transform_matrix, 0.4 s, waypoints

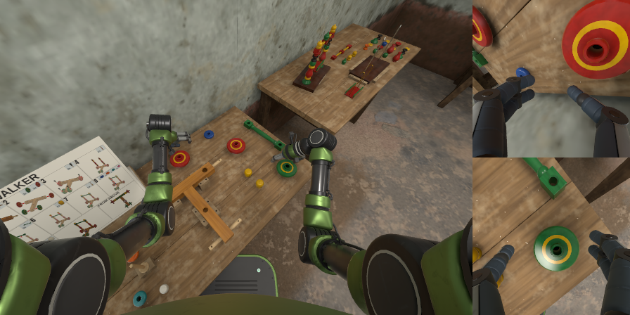R 578 -233 88, 33 0 -94, 15 -99 6, 109, tips 0 -64 145, 12 62 147, -12 62 147. L 674 262 82, 41 -36 -84, -16 87 -46, 47, tips 0 32 145, 12 -32 146, -12 -32 146. Base. Head 0 57. Camera 104 0 841, 54 0 -84, 0 -100 0
right matrix: 0.933 0.149 0.327 0.578 0.159 -0.987 -0.004 -0.233 0.322 0.056 -0.945 0.088; gripper: 0.109; thumb: 0.000 -0.064 0.145; index: 0.012 0.062 0.147; middle: -0.012 0.062 0.147
left matrix: -0.899 -0.161 0.408 0.674 -0.321 0.875 -0.363 0.262 -0.299 -0.457 -0.838 0.082; gripper: 0.047; thumb: 0.000 0.032 0.145; index: 0.012 -0.032 0.146; middle: -0.012 -0.032 0.146
base: 0.000 0.000 0.000
head: -0.001 1.002

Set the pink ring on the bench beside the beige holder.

right matrix: 0.939 0.003 0.344 0.552 0.004 -1.000 -0.004 -0.248 0.344 0.005 -0.939 0.073; gripper: 0.110; index: 0.012 0.063 0.147; middle: -0.012 0.063 0.147
left matrix: -0.938 0.141 0.315 0.641 0.005 0.918 -0.396 0.292 -0.346 -0.370 -0.862 0.074; gripper: 0.048; thumb: 0.000 0.033 0.145; index: 0.012 -0.032 0.147; middle: -0.012 -0.032 0.147
